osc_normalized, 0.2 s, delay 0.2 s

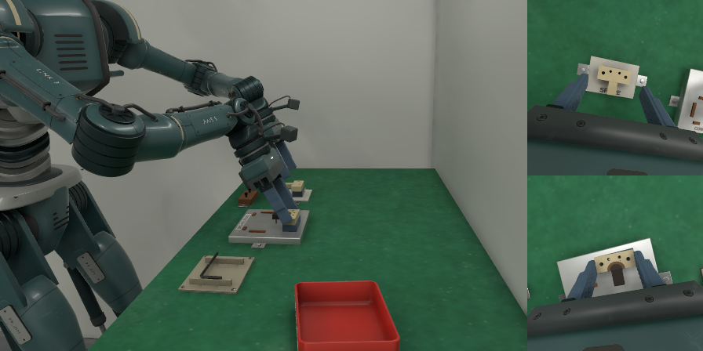R 517 -17 44, 47 -2 -88, -4 -100 0, 57. L 480 244 69, 44 -1 -90, -2 -100 0, 79. Base. Camera 654 -930 336, -19 95 -23, 98 19 -4

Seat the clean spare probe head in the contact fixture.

[0.000, 0.000, 0.000, 0.000, 0.000, 0.000, 0.15, 0.002, -0.001, -0.003, 0.001, -0.001, -0.003, -0.44, 0.000, 0.000, 0.000]
